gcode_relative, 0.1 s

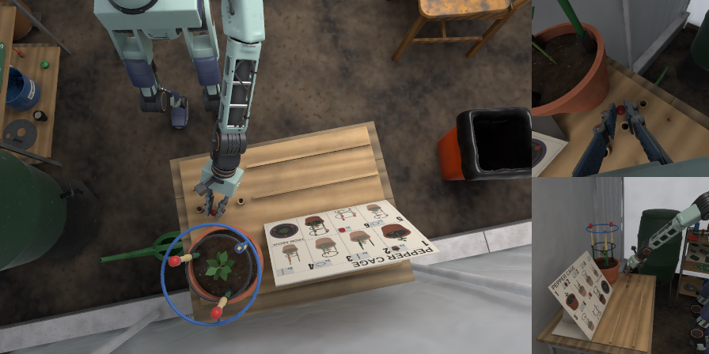R 613 175 76, 53 -26 -81, -45 -89 -1, 19. Base. Camera 688 327 1097, -17 0 -99, 3 100 0

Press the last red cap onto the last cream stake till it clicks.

G91 G1 X-1.1 Y5.8 Z23.2 A-0.2 B0.0 C2.3 S0.0
